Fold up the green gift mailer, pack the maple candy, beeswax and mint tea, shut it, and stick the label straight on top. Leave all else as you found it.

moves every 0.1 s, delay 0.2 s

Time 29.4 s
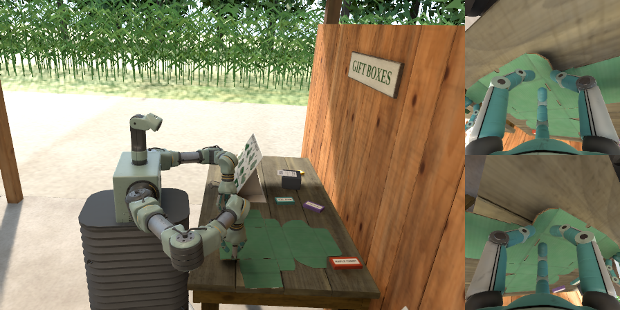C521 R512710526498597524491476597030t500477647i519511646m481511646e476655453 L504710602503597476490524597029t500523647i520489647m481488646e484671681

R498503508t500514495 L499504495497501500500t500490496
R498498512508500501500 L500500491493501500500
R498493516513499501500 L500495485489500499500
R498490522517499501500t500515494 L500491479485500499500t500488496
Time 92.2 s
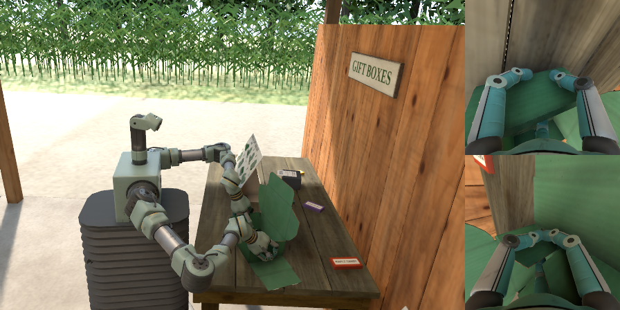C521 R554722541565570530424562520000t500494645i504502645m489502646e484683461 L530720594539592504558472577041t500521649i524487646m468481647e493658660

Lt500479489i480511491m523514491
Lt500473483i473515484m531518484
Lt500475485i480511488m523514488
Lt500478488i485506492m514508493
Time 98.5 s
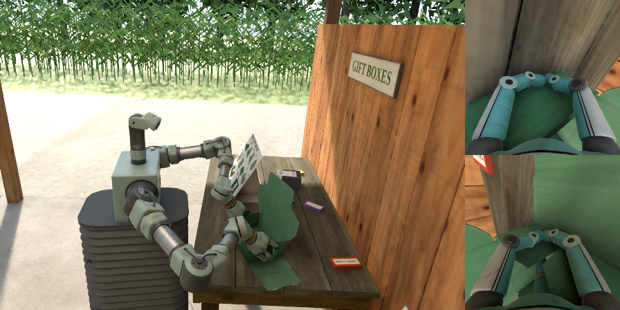C521 R554722541565570530424562520000t500494645i504503645m489502646e484683461 L528723594553583519546454576007t500512646i508501639m487492641e495647648

Li501494502m498499501
Lt500490495i501494502
Lt500490496
Lm499499501
Li500496501
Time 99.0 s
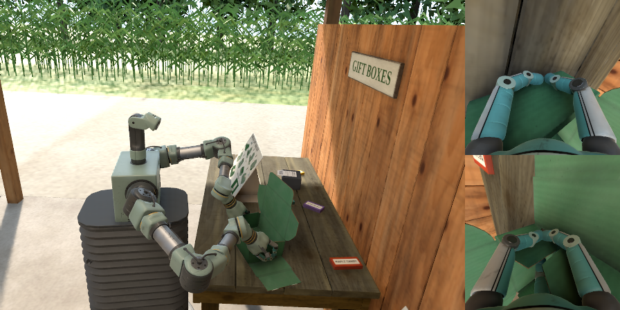C521 R554722541565570530424562520000t500494645i504503645m489502646e484683461 L529723594553583518546454576012t500513646i511498641m484491643e495647648

R501515503504500497500t500516489i478487482m527488480 L500521504t500490496m499499500
R501511501503500500500t500500497i495497494m510498492 L500515504
R501507500503500503500t500484500i516509501m490510499 L500511504
R502502498501500504500t500480501i524515502m482514500 Lt500491496
R502497497500501504500t500479502i526516503m480516502
R501494496499500506500t500485502i527518504m488509502
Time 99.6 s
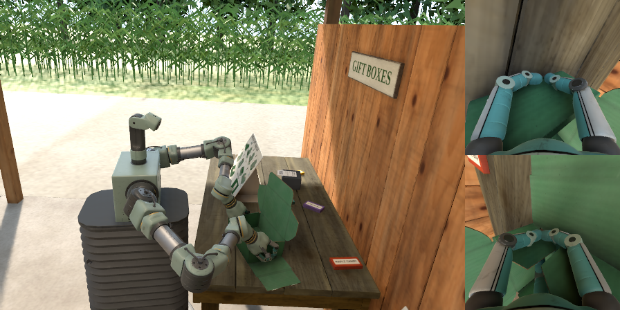C521 R553722541561573530421558520010t500485644i508503643m486506645e485682461 L529723594552583518547454575012t500512646i511497641m483490643e495646648

R496488495498500508500t500493501i526516504m497503501
R491479493498499510500i524515502 Lt500490496i498499500m501501500
R485470492497499512500i521512503
R483463492497499513500 Li498500500m502501500
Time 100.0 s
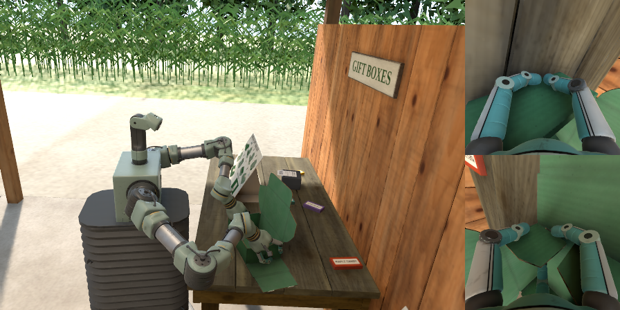C521 R553719540556578529417552520049t500467647i526516644m471517647e486677462 L529723594554582518547453574011t500509645i511495642m483490643e495646648

R483460489496499515500t500504499i498498500m504498498 Li498501500
R486459483496499518500t500510497i482489497m512493496 Lt500494498i498501500
R496467469495498523500t500516495i472484493m520489492 L499510503502501495500i498501500m503502499
R509480453494498527500t500496501i499500501m496503502 Li498501499m504503499
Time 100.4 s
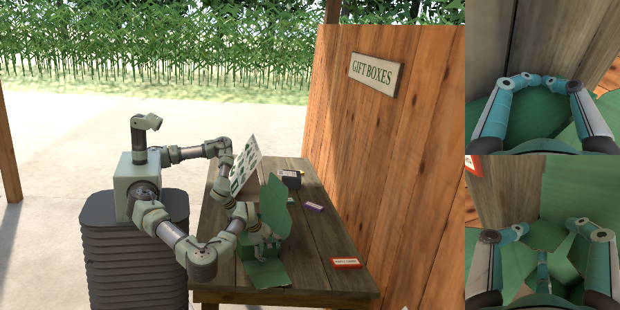C521 R548709536544586526410541517055t500469646i539523646m474515646e487668461 L529723594556581517548452574008t500505644i509495642m483490643e495646648

R521495442493497529500t500491503i504502503m490506504 Lt500494497i497502499
R527507438493497527500t500490503i506503503m487507504 Lm505503499
R529516443493495522500m493503501 Lt500493497
R529523450493493515500m496502500
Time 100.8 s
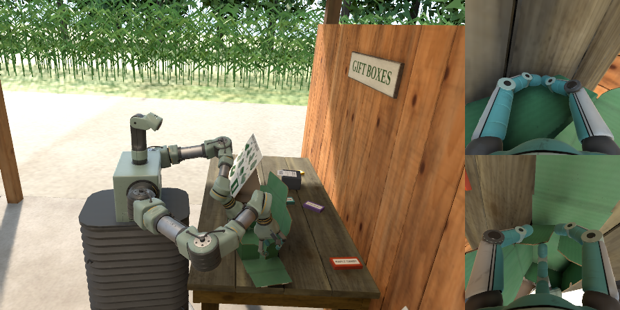C521 R550703524522595521403519514043t500471646i528517646m477514646e489662463 L529723594556581516548452573007t500505645i509495642m483490644e495646649

R528530457493492510500m499501500 Li497502499
R527534461493491506500m501500500 Lm505503498
R522530469494492504500 Lt500493496
R514520480
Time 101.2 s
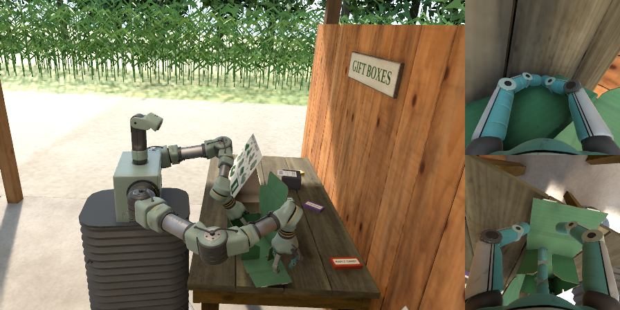C521 R559709507500599514400499506051t500467647i529517646m470517647e496662470 L529723594556581516548452573006t500504645i508495643m483490644e494646649

hold
hold
hold
hold
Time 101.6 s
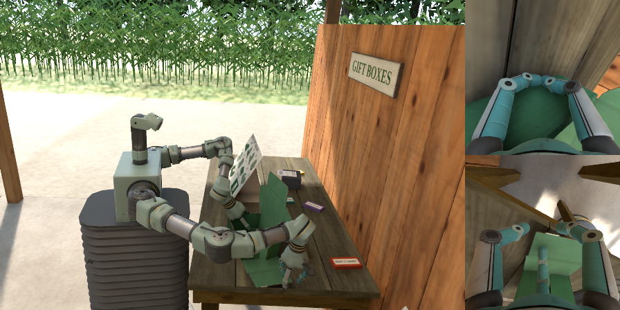C521 R565717499496600509400496499050t500467647i529517646m471517647e500665476 L529723594556581516548452573006t500504645i508495643m483490644e494646649

R496497508507502496500t500505500i497498500m504498500 L499510502502502495500
R492495514515504493500t500512500i490494500m510494500 L499509500502504495500
R489493519521506491500t500512500i490494500m510494500 L499509498502506495500
R488492520524507491500t500513500i490494500m511494500 L499508496502507495500
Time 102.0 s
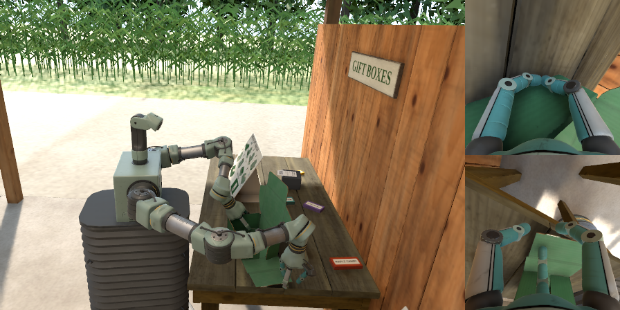C521 R564717501499599514400499501041t500473647i526515647m475515647e498666473 L529723594556581516549452573006t500504645i508495643m483490644e494646649

R488492523525507490500t500506500i498503499m505497500 L500508494502508495500
R488492527526507490500t500504500m505497500 L500507493502508495500i496502498
R488493529525507491500t500502498i482504496m503498498 Lt500491496
R489494529523506492500t500507497i471499494m506495497
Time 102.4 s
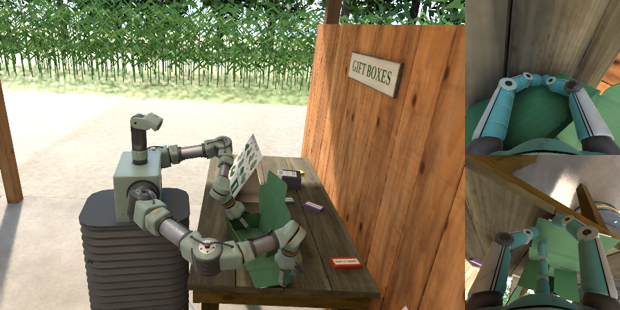C521 R561715506510592537401508509032t500484647i540507648m487509646e488670463 L529723594557581512554452569006t500506646i508496643m483492643e494646650

R489497530518505495500t500507496i466499493m503497498
R491500531513504496500i467498493m502500501 L500506494501502495500
R491502532t500504498i469496491 L500506494m505501499
R490504535504500500500t500506497i470495490m499504502
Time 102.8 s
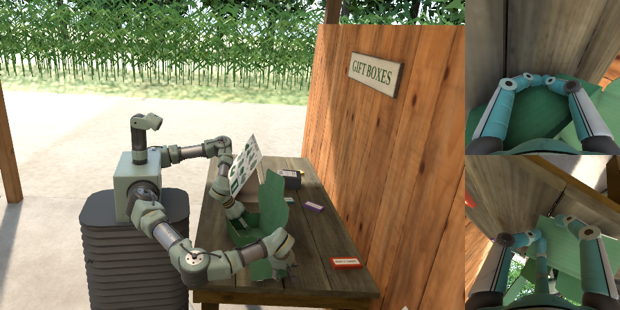C521 R559713512519582554402512516019t500488644i536508649m496499639e482674457 L529723594558581511555452568006t500505646i508496643m483492643e494646651

R486505537501499503500t500508496i469495489m500504501
R482505536500498504500t500510496i489496496m499503501 Lt500490495
R478505538499498505500t500511496i493496497
R477505539499498505500t500508497i494497498m485512514
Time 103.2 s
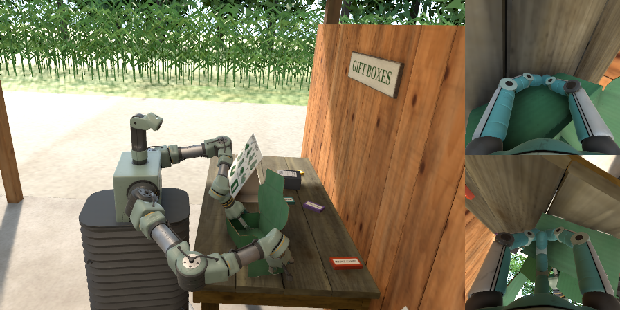C521 R556713518520579559402510519007t500491643i507504640m514488626e480675456 L529724594558581510556452568005t500506646i508496643m484493644e494647652

R477505543t500506497i494497498m481516519
R480505546499498501500t500502499i497498500m474521526 Lm505501498
R484505550499498498500t500509499i498499502m474522531e509503507 Lt500490495
R486504555499498497500t500509499i500501502
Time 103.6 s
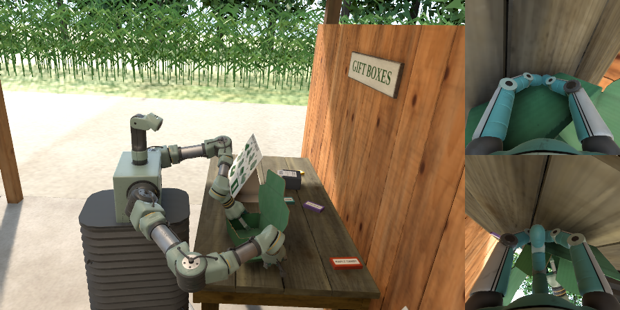C521 R551713522517580558402507520015t500490645i505502641m523479612e480675455 L528723594557581511555452568005t500506647i508496643m484493644e494646652

R500499502500500500500t500510498i500501502 L500499501500500500500
R500500497t500513497i498500501m474525533 L501499499
Rt500514496
Rt500496498i504502501m469525523
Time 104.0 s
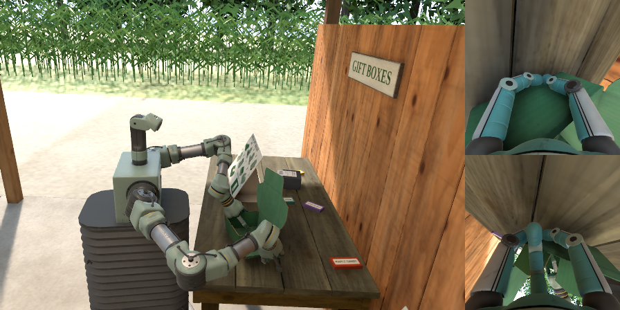C521 R551712524519579558403507522012t500492648i506503644m520481622e479674455 L527724597555583510556454569005t500507647i508497643m484493643e493647656

Rt500492498i506502501m470523519
Ri505501501m472521518
Rt500501500i499499502m477516518
Rt500498501i502501501m469522520 L501500494
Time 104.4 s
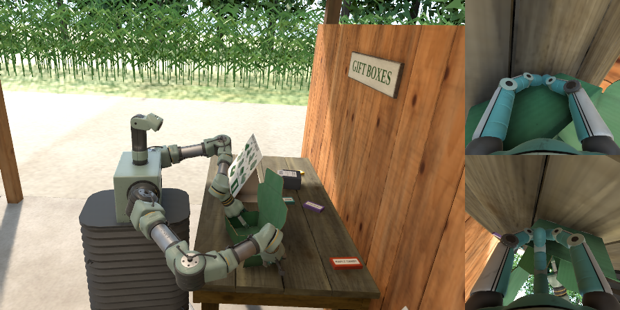C521 R551712522519579558403508521012t500488646i510506646m513488629e479674455 L527723597556582511556453568005t500506647i508496643m484492643e493646655

Rm464525520
Rm458529521
Rm452534521
Rm448537519
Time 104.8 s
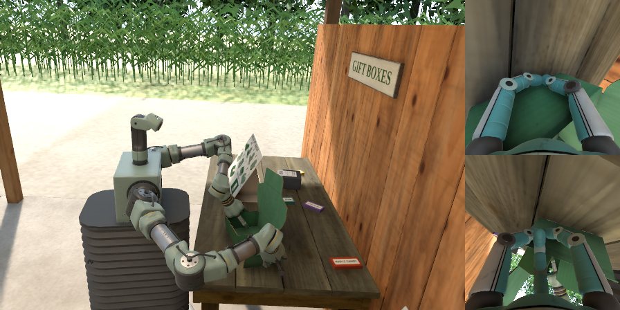C521 R551712521519579558403508522012t500486647i511507647m510489631e478674454 L527723597556582511556453568005t500506647i508496643m484492643e493646655

Rm447538518
Rm449539517
Rm450539516
R496503514m450540515
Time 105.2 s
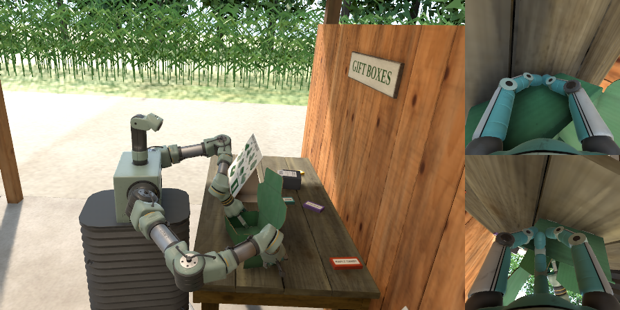C521 R552712520520579558403508522009t500484648i512507647m504493636e478674454 L527723597556582510556453568005t500506647i508496643m484492643e493646656

R497503510m450541515 L502501492
R498503506m451541513
R498504503m454540510 L502502491
R499503498
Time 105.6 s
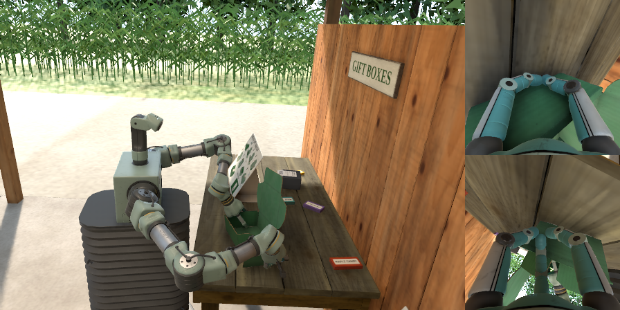C521 R552711519519579559403507522007t500485647i512507647m495499644e478674454 L527723598556582509557454568005t500506647i508496643m484492643e493646657

R501502492m463536506 L502503492
R502499486 L502503492
R503495481m473529502
R502489477m480521500 L501504493
